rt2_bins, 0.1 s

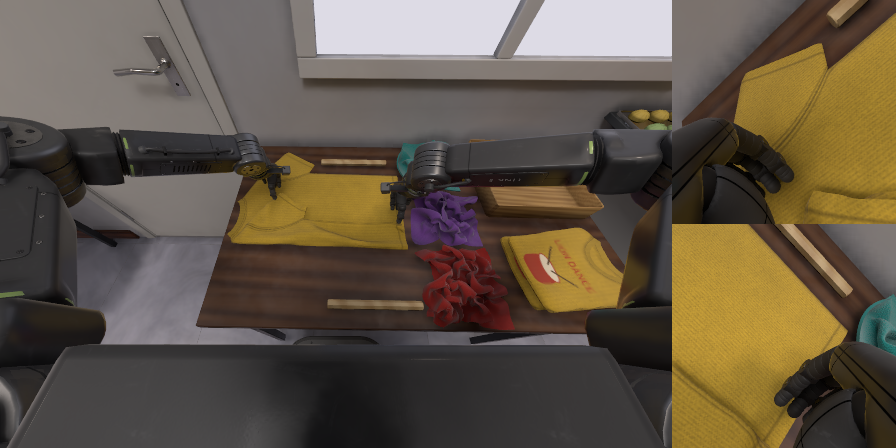R 462 -160 825, -31 -1 -95, 95 2 -31, 42, tips 12 12 105, 17 67 106, 3 67 105, -11 67 102, -23 69 92. L 566 182 792, -18 0 -98, -98 -2 18, 42, tips 13 -12 105, 18 -67 106, 3 -67 105, -10 -67 102, -23 -69 92. Base. Head 0 58. Camera 123 0 1311, 53 0 -85, 0 -100 0

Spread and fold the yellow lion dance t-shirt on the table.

0 128 128 128 128 128 128 120 128 128 128 128 128 128 128 128 128 128 128 128 128 128 128 131 129 132 128 128 128 121 128 128 128 128 128 128 128 128 128 128 128 128 128 128 128 128 128 128 128 128
